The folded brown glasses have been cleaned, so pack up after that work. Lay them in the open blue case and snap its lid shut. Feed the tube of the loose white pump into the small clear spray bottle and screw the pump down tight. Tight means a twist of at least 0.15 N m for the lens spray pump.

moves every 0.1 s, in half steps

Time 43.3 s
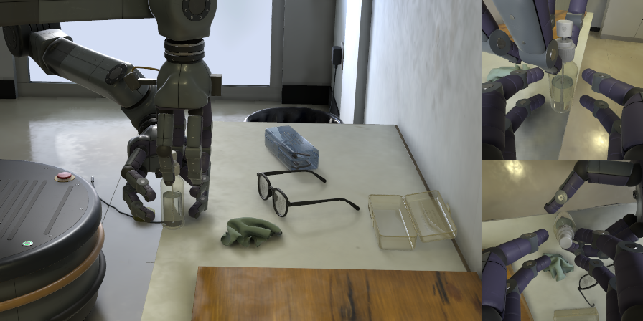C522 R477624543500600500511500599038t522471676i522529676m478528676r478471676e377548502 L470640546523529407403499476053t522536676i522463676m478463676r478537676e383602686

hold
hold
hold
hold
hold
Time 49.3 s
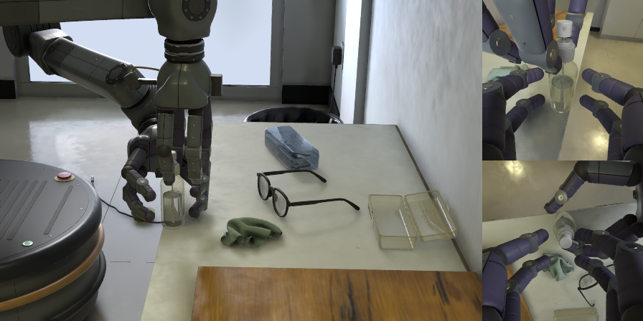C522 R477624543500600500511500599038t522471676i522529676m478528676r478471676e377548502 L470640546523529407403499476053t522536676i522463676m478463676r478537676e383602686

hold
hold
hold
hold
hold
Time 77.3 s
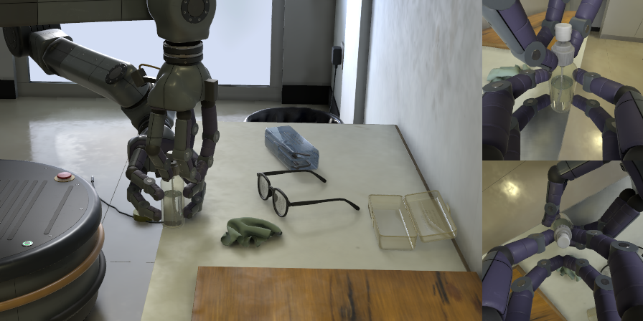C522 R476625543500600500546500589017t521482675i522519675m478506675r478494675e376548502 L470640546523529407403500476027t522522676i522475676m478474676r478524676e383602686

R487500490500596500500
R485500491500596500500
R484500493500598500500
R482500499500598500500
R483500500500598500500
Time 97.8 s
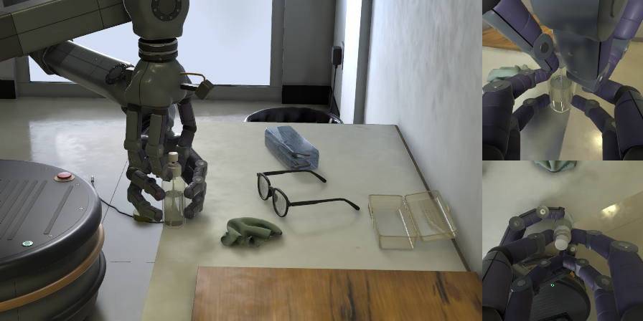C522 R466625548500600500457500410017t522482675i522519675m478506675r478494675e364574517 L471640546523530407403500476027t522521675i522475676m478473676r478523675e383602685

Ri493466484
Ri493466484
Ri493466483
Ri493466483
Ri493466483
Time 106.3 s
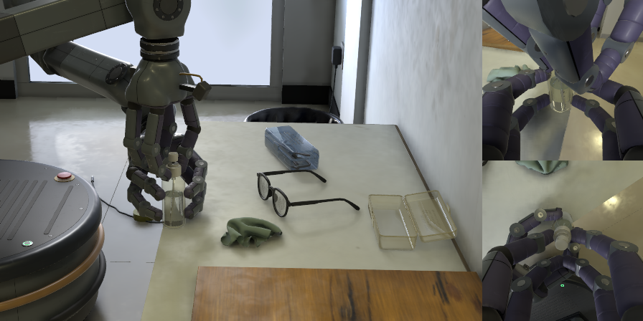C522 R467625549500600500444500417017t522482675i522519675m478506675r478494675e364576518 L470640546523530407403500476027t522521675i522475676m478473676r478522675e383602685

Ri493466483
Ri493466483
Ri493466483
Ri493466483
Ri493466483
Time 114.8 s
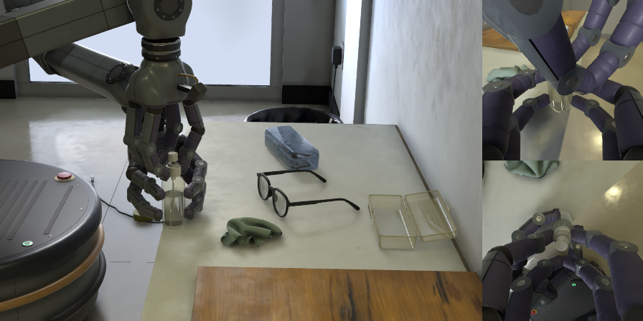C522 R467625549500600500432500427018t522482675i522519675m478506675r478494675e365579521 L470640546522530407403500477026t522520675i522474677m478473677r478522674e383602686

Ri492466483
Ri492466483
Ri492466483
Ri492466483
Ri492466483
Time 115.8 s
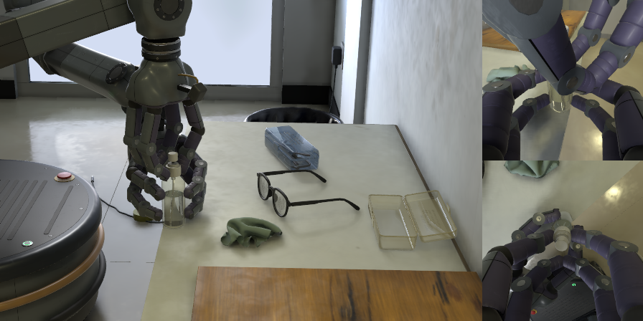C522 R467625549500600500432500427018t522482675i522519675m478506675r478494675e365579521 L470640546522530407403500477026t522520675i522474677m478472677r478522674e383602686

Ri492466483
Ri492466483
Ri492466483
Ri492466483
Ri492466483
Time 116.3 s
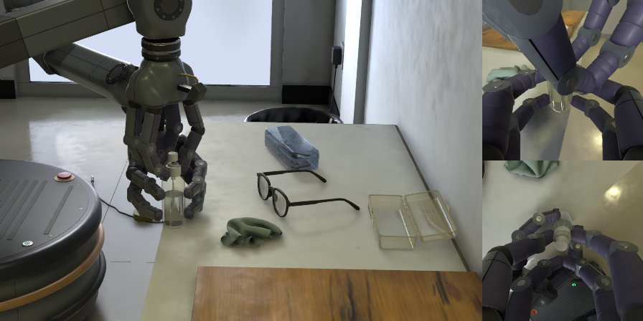C522 R467625549500600500432500427018t522482675i522519675m478506675r478494675e365579521 L470640546522530407403500477026t522520675i522474677m478472677r478522674e383602686

Ri492466483
Ri492466483
Ri492466483
Ri492466483
Ri492466483
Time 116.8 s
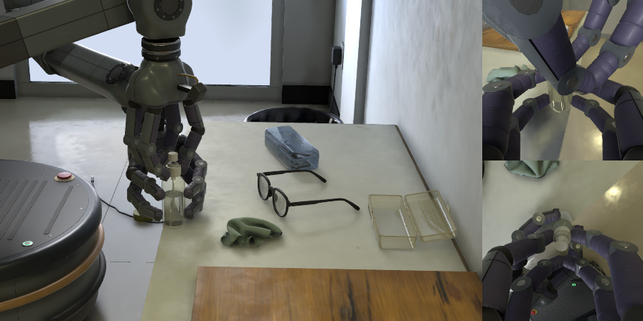C522 R467625549500600500432500427018t522482675i522519675m478506675r478494675e365579521 L470640546522530407403500477026t522520675i522474677m478472677r478522674e383602686

Ri492466483
Ri492466483
Ri492466483
Ri492466483
Ri492466483
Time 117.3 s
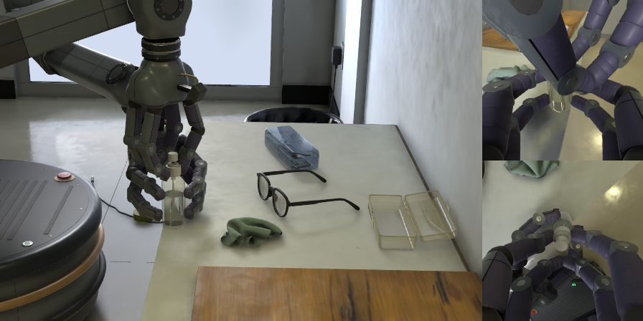C522 R467625549500600500432500427018t522482675i522519675m478506675r478494675e365579521 L470640546522530407403500477026t522520675i522474677m478472677r478522674e383602686

Ri492466483
Ri492466483
Ri492466483
Ri492466483
Ri492466483
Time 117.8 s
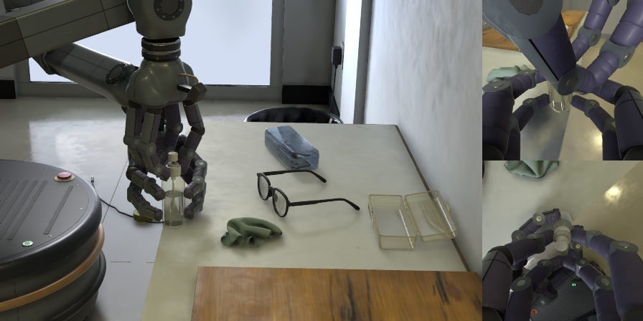C522 R467625549500600500432500427018t522482675i522519675m478506675r478494675e365579521 L470640546522530407403500477026t522520675i522474677m478473677r478522674e383602686

R500500500500502500500t501518492i496476490m500474486r500526486
R499500498500496500500t500505498i498492498m500492497r500508497
R497500499500492500500t500499500i500501500m500501500r500499500
R497500499t500498500i500502500m500502500r500498500
Rt501498499i500504500m500503499r500497499
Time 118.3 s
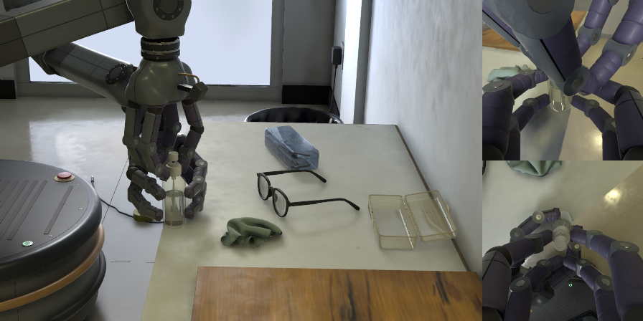C522 R467625549500600500436500423022t521479675i522520675m478509676r478492676e364578520 L471640546523530407403500476027t522521675i522474676m478473677r478522675e383602686

Rt501497499i500505500m500504499r500496499
Rt501487500i500513500m500521500r500479500
Rt501483501i500512501m500522501r500478501
Rt500488501i500507501r500481501
Rt500499501m500510501
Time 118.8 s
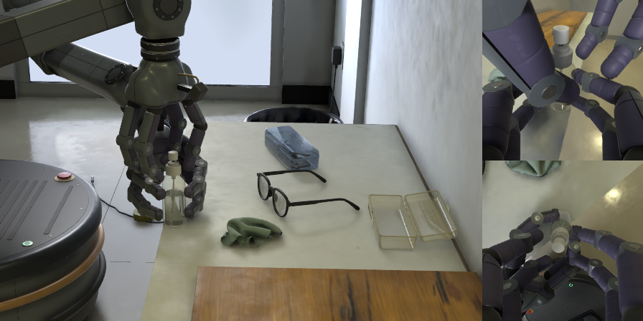C522 R467625549500600500435500424051t522462676i522532676m478529676r478471676e364578520 L471639546523529407403500475026t522521675i522475676m478473677r478522675e383602686

Rt500505500
hold
hold
hold
hold
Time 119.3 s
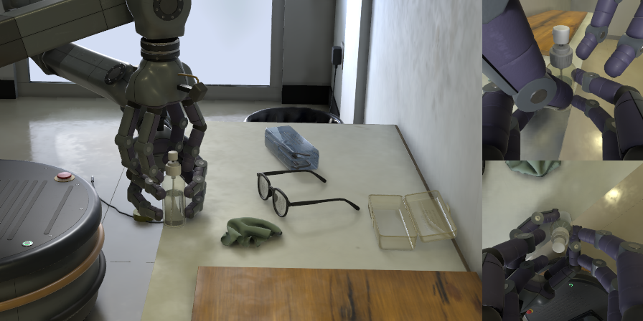C522 R467625549500600500435500424046t522467676i522532676m478533676r478468676e364578520 L471639546523529407403500475026t522521675i522475676m478473677r478522675e383602686

hold
hold
hold
hold
hold
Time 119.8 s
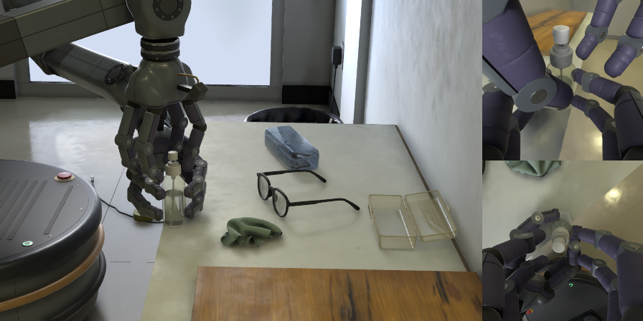C522 R467625549500600500435500424046t522467676i522532676m478533676r478468676e364578520 L471639546523529407403500476026t522521675i522475676m478473677r478522675e383602686

hold
R500490500 Lt500490497i500517494m500518494r500486496
R500480500 Lt500501499i500505497m500507497r500498499
R498462501 Lt500513501i500492500m500493499r500511501
R494448502 Lt500517500i500487500m500488499r500515501
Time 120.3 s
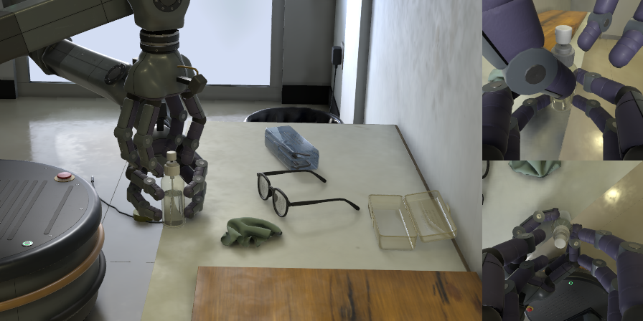C522 R467620549500600500435500424046t522467676i522532676m478533676r478468676e365578520 L471640546523529407403500476031t522525675i522474675m478473676r478525675e383602686

R485438506e503492492 Lt500517500i500484501m500487500r500516501
R472434511e496492491 L501498502t500508500i500491500m500492500r500509500
R460436514e487488488 L499496507t500502500
R456444513e480472476 L497494514
R464460512e482466473 L494490528t500499500
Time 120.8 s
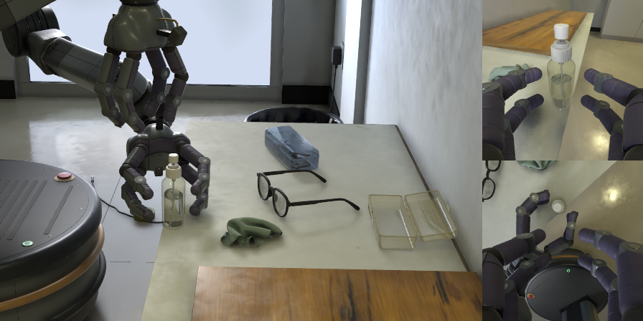C522 R458603552501600500435501424046t522467676i522532676m478533676r478468676e362574517 L470639547523529407403500475059t522539676i522461676m478461676r478539676e382602687

R476476510e490476480 L491486542m500501500
R489490504e496488491 L486478551
R498496501 L486468557
L486456562
L485450560
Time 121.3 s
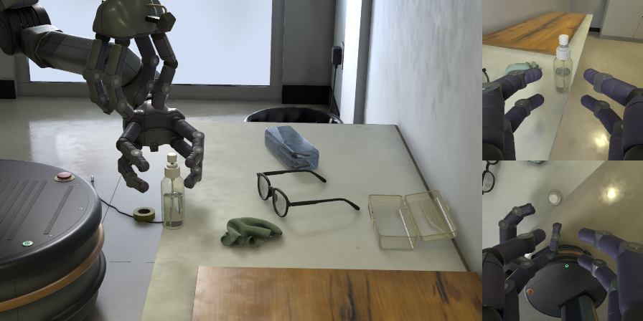C522 R455600553500600500435500424046t522467676i522532676m478533676r478468676e361570514 L467631562524529407403500475058t522539676i522461676m478461676r478539676e374604699

L487458544
L494472528
L498486512
L499496503
hold
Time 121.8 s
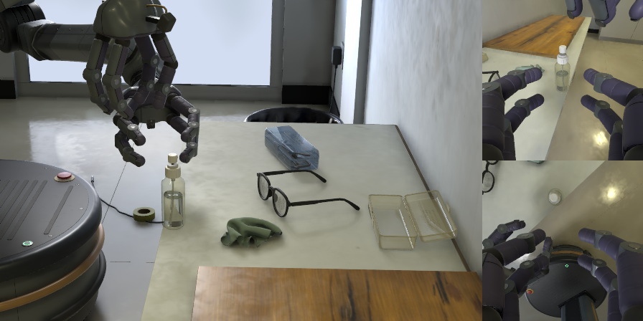C522 R455600553500600500435500424046t522467676i522532676m478533676r478468676e361570514 L465625569524529407403500475058t522539676i522461676m478462676r478539676e371604705

hold
hold
hold
hold
hold
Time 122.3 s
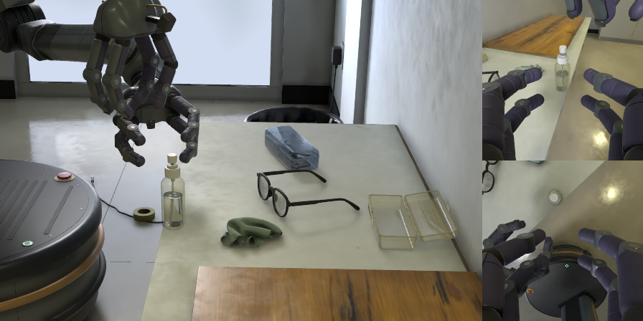C522 R455600553500600500435500424046t522467676i522532676m478533676r478468676e361570514 L465625569523529407403500475058t522539676i522461676m478462676r478539676e371604705

hold
hold
hold
hold
hold
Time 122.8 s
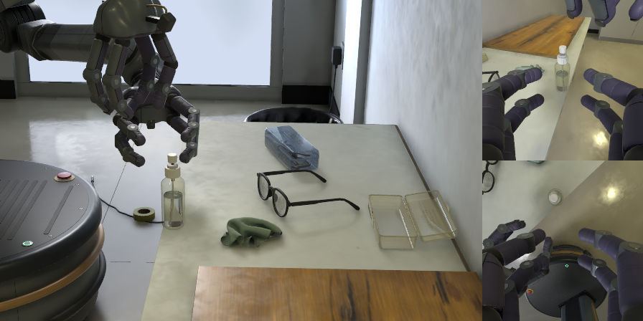C522 R455600553500600500435500424046t522467676i522532676m478533676r478468676e361570514 L465625569523529407403500475058t522539676i522461676m478462676r478539676e371604705

hold
hold
hold
hold
hold
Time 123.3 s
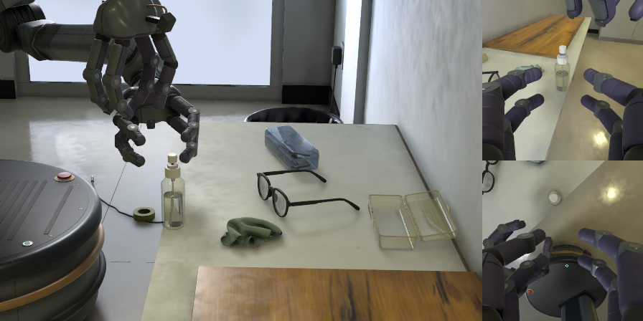C522 R455600553500600500435500424046t522467676i522532676m478533676r478468676e361570514 L465625569523529407403500475058t522539676i522461676m478462676r478539676e371604705

hold
hold
hold
hold
hold
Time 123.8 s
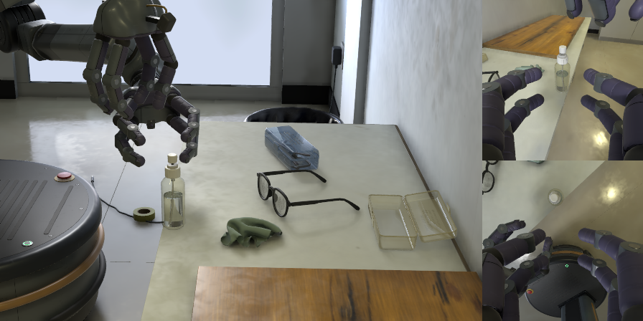C522 R455600553500600500435500424046t522467676i522532676m478533676r478468676e361570514 L465625569523529407403500475058t522539676i522461676m478462676r478539676e371604705

hold
hold
hold
hold
hold
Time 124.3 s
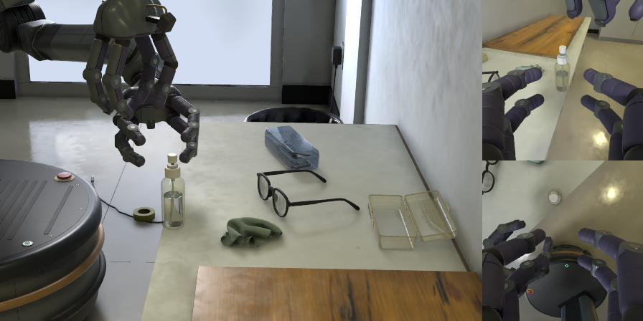C522 R455600553500600500435500424046t522467676i522532676m478533676r478468676e361570514 L465625569523529407403500475058t522539676i522461676m478462676r478539676e371604705

hold
hold
hold
hold
hold
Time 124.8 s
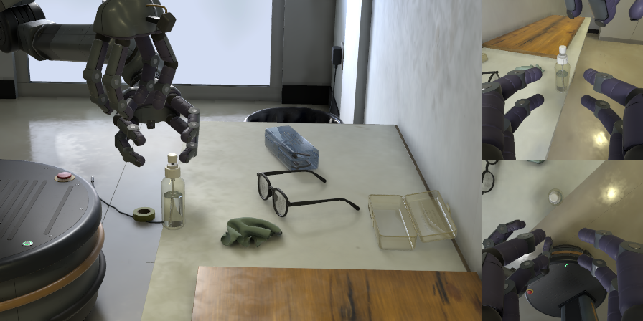C522 R455600553500600500435500424046t522467676i522532676m478533676r478468676e361570514 L465625569523529407403500475058t522539676i522461676m478462676r478539676e371604705

hold
hold
hold
hold
hold
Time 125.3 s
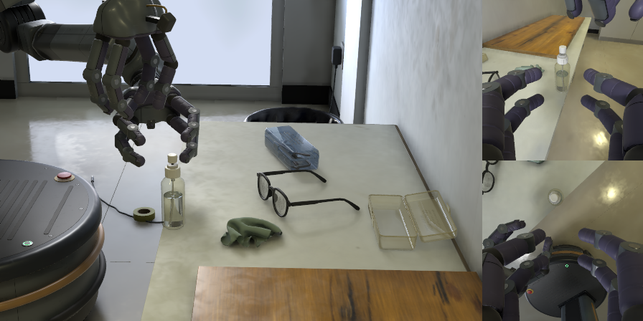C522 R455600553500600500435500424046t522467676i522532676m478533676r478468676e361570514 L465625569523529407403500475058t522539676i522461676m478462676r478539676e371604705

hold
hold
hold
hold
hold
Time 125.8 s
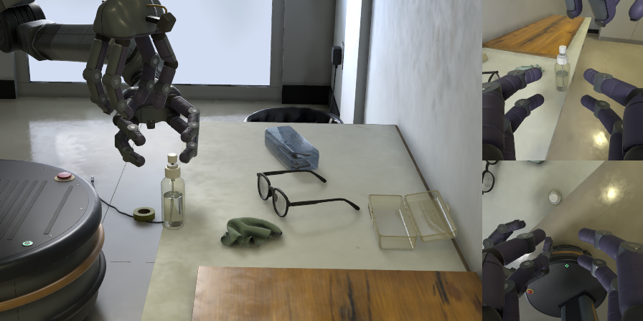C522 R455600553500600500435500424046t522467676i522532676m478533676r478468676e361570514 L465625569523529407403500475058t522539676i522461676m478462676r478539676e371604705

hold
hold
hold
hold
hold
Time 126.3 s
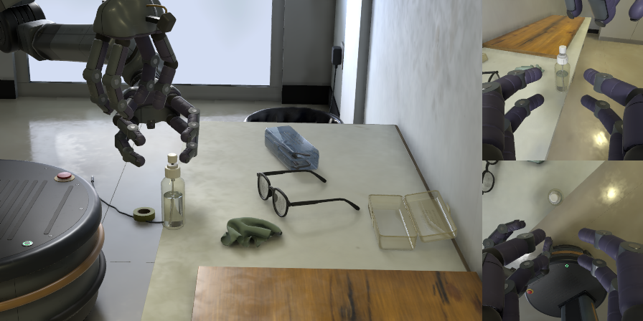C522 R455600553500600500435500424046t522467676i522532676m478533676r478468676e361570514 L465625569523529407403500475058t522539676i522461676m478462676r478539676e371604705

hold
hold
hold
hold
hold
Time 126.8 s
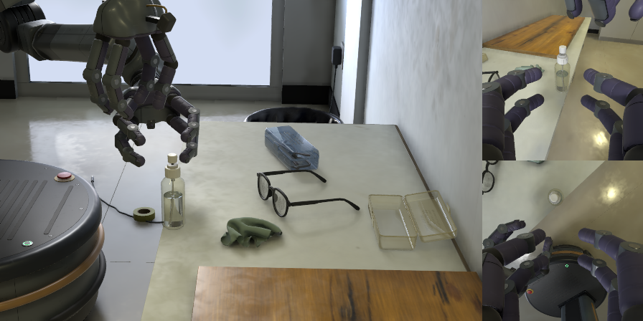C522 R455600553500600500435500424046t522467676i522532676m478533676r478468676e361570514 L465625569523529407403500475058t522539676i522461676m478462676r478539676e371604705

hold
hold
hold
hold
hold
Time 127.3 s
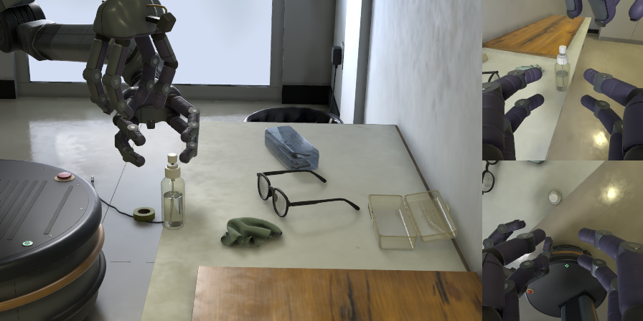C522 R455600553500600500435500424046t522467676i522532676m478533676r478468676e361570514 L465625569523529407403500475058t522539676i522461676m478462676r478539676e371604705

done
